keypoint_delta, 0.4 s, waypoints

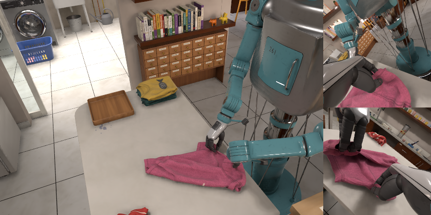R 190 872 797, 7 99 -13, -89 1 -45, 0, tips 16 43 122, 17 57 125, 4 52 122. L 236 827 662, 0 100 -1, -8 -1 -100, 0, tips 17 -45 121, 22 -58 125, 4 -54 123. Base. Camera 899, -4 61 79, 100 7 0

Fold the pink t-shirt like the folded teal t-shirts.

R494497521499501499499501500t502521490i503482493m501496498 L497479494501499502500499502t501482491i498518492m501506498 B500500500
